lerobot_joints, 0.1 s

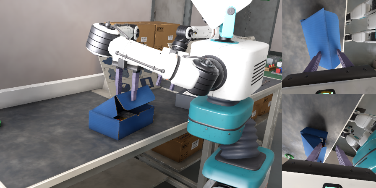R joints 110 53 -94 132 -71 66 -14, 336 -79 983, 6 42 -90, -100 -2 -8, 60. L joints 110 34 -98 108 107 -88 -19, 410 115 963, 0 0 -100, -100 3 0, 68. Torso joints 312. Base. Camera -281 1076 1350, 52 -80 -30, -83 -56 7
{"right_j1.pos": 110.3, "right_j2.pos": 53.2, "right_j3.pos": -94.1, "right_j4.pos": 131.5, "right_j5.pos": -71.2, "right_j6.pos": 66.0, "right_j7.pos": -14.5, "right_grip.pos": 47, "left_j1.pos": 110.0, "left_j2.pos": 33.6, "left_j3.pos": -97.9, "left_j4.pos": 108.0, "left_j5.pos": 106.7, "left_j6.pos": -88.2, "left_j7.pos": -18.7, "left_grip.pos": 53, "t1.pos": 311.8, "forward.pos": 0.0, "left.pos": 0.0, "turn_left.pos": 0.0}

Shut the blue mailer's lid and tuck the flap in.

{"right_j1.pos": 107.3, "right_j2.pos": 52.4, "right_j3.pos": -93.5, "right_j4.pos": 131.7, "right_j5.pos": -72.2, "right_j6.pos": 60.7, "right_j7.pos": -12.6, "right_grip.pos": 15, "left_j1.pos": 109.9, "left_j2.pos": 33.6, "left_j3.pos": -97.9, "left_j4.pos": 107.8, "left_j5.pos": 106.8, "left_j6.pos": -88.2, "left_j7.pos": -18.8, "left_grip.pos": 53, "t1.pos": 311.7, "forward.pos": 0.0, "left.pos": 0.0, "turn_left.pos": 0.0}
